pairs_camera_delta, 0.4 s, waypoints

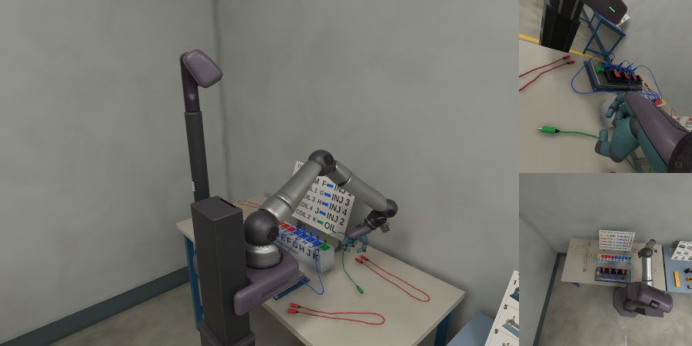R 395 335 1352, -2 94 33, -99 -6 11, 13, tips 17 27 106, 17 67 108, 7 43 74, -10 40 66, -21 39 59. Base. Camera 903, -4 -95 -32

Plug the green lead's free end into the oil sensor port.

position x=+15 y=+125 z=-28 rotation rx=-26.7 ry=-5.0 rz=-3.6 grip=-1 thumb thumb_x=+0 thumb_y=+0 thumb_z=+1 index index_x=+0 index_y=+0 index_z=+0 middle middle_x=+0 middle_y=+0 middle_z=+0 ring ring_x=+0 ring_y=+0 ring_z=+0 little little_x=+0 little_y=+0 little_z=+1
